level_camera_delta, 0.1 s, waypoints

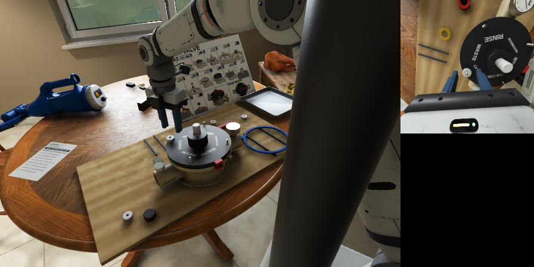R -122 369 580, 0 100 0, 82 0 -57, 44. Base. Camera 529, -6 57 82, 100 10 0

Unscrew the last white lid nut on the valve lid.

R492509490499503501500 B500500500
